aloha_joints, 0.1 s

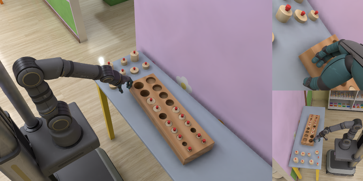R joints 10 -13 8 138 27 21 -35, 410 28 75, 0 -1 -100, 98 20 0, 32, tips 13 17 105, 19 61 106, 6 62 105. Torso joints 369. Base. Camera 38 -693 939, 35 58 -74, 83 -55 -4
[0.173, -0.229, 0.142, 2.405, 0.466, 0.367, -0.616, 0.39, 0.013, 0.017, 0.105, 0.019, 0.061, 0.106, 0.006, 0.062, 0.105, 0.369, 0.000, 0.000, 0.000]

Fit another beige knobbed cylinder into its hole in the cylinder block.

[0.107, -0.206, 0.306, 2.407, 0.432, 0.314, -0.483, 0.40, 0.013, 0.017, 0.105, 0.019, 0.062, 0.106, 0.006, 0.061, 0.105, 0.369, 0.000, 0.000, 0.000]
